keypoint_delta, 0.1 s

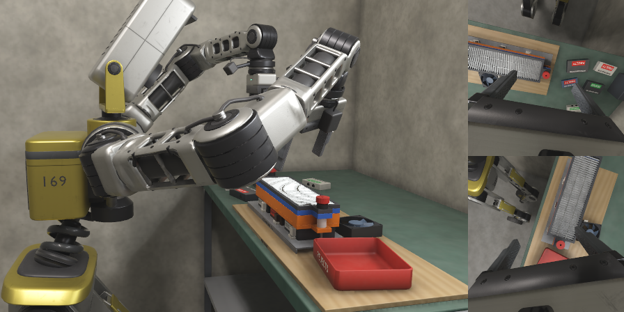R 124 131 838, -21 90 38, 72 -12 68, 110. L 66 96 1134, 0 100 0, -21 0 98, 110. Base. Camera 1195, 0 16 99, 100 -1 0

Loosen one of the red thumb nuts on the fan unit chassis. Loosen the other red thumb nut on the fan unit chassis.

R509502521506503481527526458 L500500500 B500500500
